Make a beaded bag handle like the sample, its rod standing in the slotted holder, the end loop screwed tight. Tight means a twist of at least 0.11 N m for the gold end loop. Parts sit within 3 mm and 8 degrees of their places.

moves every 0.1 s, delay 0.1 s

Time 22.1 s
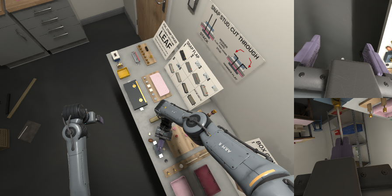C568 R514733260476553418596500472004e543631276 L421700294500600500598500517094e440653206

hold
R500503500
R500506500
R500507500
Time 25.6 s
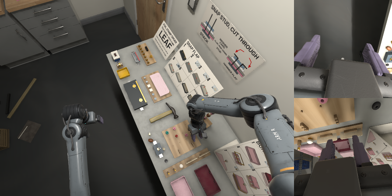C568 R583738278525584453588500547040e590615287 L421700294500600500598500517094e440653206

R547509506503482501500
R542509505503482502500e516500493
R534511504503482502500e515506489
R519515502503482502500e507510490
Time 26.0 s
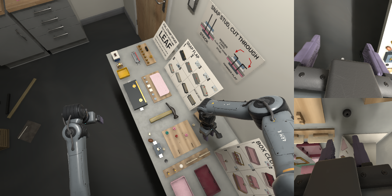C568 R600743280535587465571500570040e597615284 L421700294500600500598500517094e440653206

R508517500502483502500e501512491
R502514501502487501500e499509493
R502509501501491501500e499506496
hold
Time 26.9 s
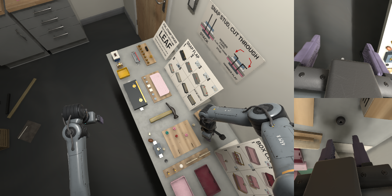C568 R602753281538588472558500582040e595621280 L421700294500600500598500517094e440653206

R499525500
R500518501
R501512501
R500509500
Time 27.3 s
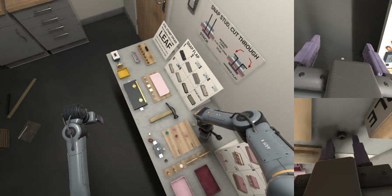C568 R602760281538588472558500582040e586629276 L421700294500600500598500517094e440653206

R500505501501500500500
hold
hold
R500500500500500500460
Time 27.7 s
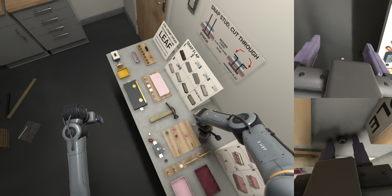C568 R602761281538588473558500582040e585630276 L421700294500600500598500517094e440653206

hold
hold
hold
hold
hold
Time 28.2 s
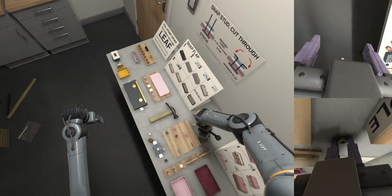C568 R602761281538588473558500582021e585630276 L421700294500600500598500517094e440653206

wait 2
R500486500500496500500
R499470500500491500500
R497458500500487500500
R490453496499484500500
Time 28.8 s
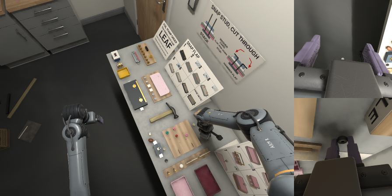C568 R601749281541588478547500588021e596620280 L421700294500600500598500517094e440653206

R478455494499483500500
R468461493500483499500
R459469491500484499500
R454475489499485500500
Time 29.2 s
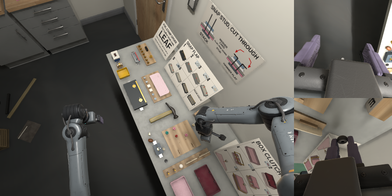C568 R587732278546588490523499597021e600611285 L421700294500600500598500517094e440653206

R452478488499485500500
R452478489500485499500e463505514
R451478489500485499500e456503516
R451478488500485500500e447498518
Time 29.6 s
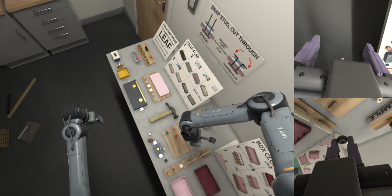C568 R569723273547588499503500600021e585612291 L421700294500600500598500517094e440653206

R451478488500485500500e436490520
R452478489500485499500e428484517
R452478489500486499500e425481510
R453478489500486499500e425477503
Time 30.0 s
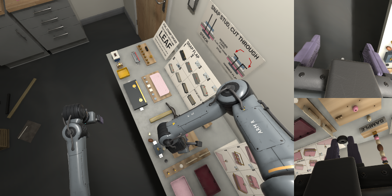C568 R547713268546588510480499598021e555606298 L421700294500600500598500517094e440653206

R452479488499486499500e425473496
R451483489499486500500e433478488
R451496489500487500500e447495480
R454509488500490500500e459509475
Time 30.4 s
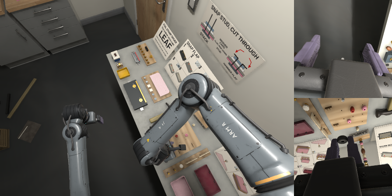C568 R525705263543588519459500591021e526598293 L421700294500600500598500517094e440653206

R463515490500493500500e472513478
R476515494500495501500e487515484
R489509498e497511492
R497503500
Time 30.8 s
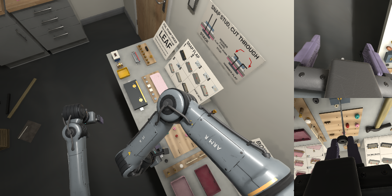C568 R511711259541588523450500587021e518603286 L421700294500600500598500517094e440653206

R500500501500500500500
R500500500
hold
R502500501
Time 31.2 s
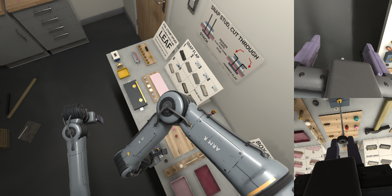C568 R511711259541588523450500587021e518604285 L421700294500600500598500517094e440653206

R509501506
R515503510
R513504508
R508504505
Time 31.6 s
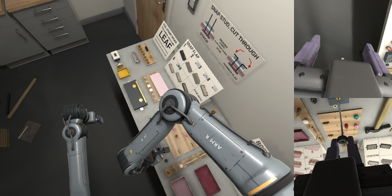C568 R516712263541588524450500587021e522603288 L421700294500600500598500517094e440653206

R503505502
R501506501
R500508500
R500510500
